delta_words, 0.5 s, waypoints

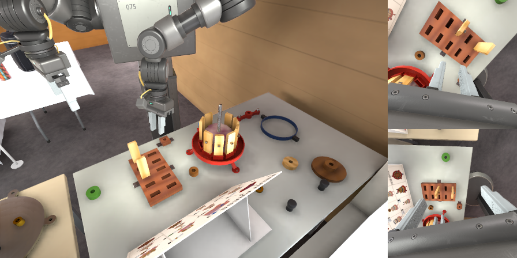R -363 289 477, 0 100 0, -73 0 69, 110. L -143 463 542, -10 98 -15, -83 0 56, 28. Base. Camera 669, -2 65 76, 100 3 0

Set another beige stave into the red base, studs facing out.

R right 0 L left 60 down 58 near 67 tipnear 3 cw 24 tipleft 3 B500500500
